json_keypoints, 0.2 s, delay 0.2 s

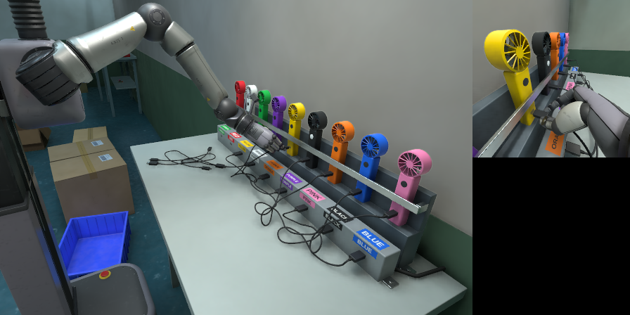R 621 -312 923, 76 -6 -65, -9 -100 -2, 2, tips 12 29 104, 14 48 106, 5 38 53, -8 36 47. Base. Camera 107 -940 1269, 45 78 -43, 87 -49 1
{"arm": {"points": [530.5, -304.9, 1001.1, 622.4, -300.8, 923.4, 620.5, -322.3, 923.0], "thumb": [11.7, 28.6, 104.3], "index": [13.7, 47.9, 105.8], "middle": [5.4, 37.7, 53.4], "ring": [-8.3, 35.8, 47.4]}, "base": [0.0, 0.0, 0.000]}

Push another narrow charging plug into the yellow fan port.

{"arm": {"points": [535.8, -304.7, 1001.1, 627.9, -300.0, 923.7, 626.1, -320.0, 922.9], "thumb": [16.2, 53.5, 93.3], "index": [19.0, 21.2, 92.1], "middle": [5.4, 37.4, 52.6], "ring": [-8.3, 36.4, 46.6]}, "base": [0.0, -0.2, 0.000]}
